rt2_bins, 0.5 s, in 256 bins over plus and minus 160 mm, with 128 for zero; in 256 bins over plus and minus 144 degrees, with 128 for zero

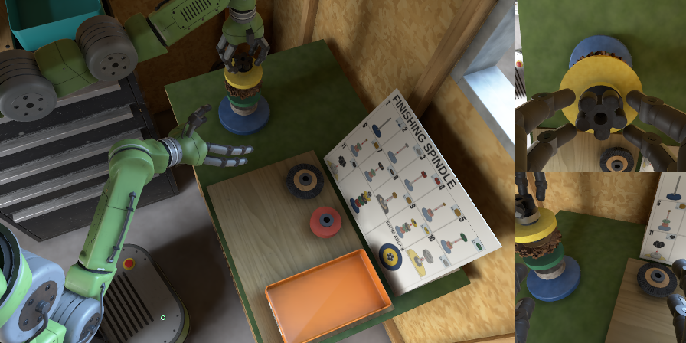R 538 -41 240, 87 6 -50, 7 -100 1, 126, tips 18 -74 147, 18 74 147, -18 74 147, -18 -74 147. L 703 109 244, 0 0 -100, 98 -22 0, 45, tips 19 31 147, 18 -31 147, -18 -31 146, -18 31 147. Base. Camera 283 -482 1073, 28 34 -90, 80 -60 2

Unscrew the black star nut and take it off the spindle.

0 128 128 128 128 128 128 0 128 128 128 128 128 128 128 128 128 128 128 128 127 129 128 128 128 76 164 128 128 128 128 128 128 128 128 128 128 128 128 128 128 128
